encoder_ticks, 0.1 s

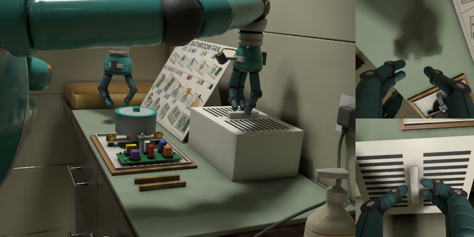R joints 108 36 -69 51 90 -96 -52, 635 -114 150, 0 0 -100, -1 100 0, 25, tips 0 -22 145, 12 20 146, -12 20 146. L joints 82 80 -60 124 -89 87 30, 405 248 84, 0 0 -100, 83 -56 0, 33, tips 0 26 146, 12 -25 147, -12 -25 147. Torso joints 437. Base. Camera 128 -963 362, 36 90 -25, 93 -35 6
3279,2457,1263,2634,3070,954,1459,25,0,-22,145,12,20,146,-12,20,146,2979,2956,1369,3461,1040,3042,2385,33,0,26,146,12,-25,147,-12,-25,147,437,0,0,2048

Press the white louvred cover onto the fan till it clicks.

3267,2456,1263,2639,3065,964,1461,27,0,-22,145,12,21,146,-12,21,146,2979,2956,1369,3462,1040,3042,2385,34,0,26,146,12,-25,147,-12,-25,147,437,0,0,2048
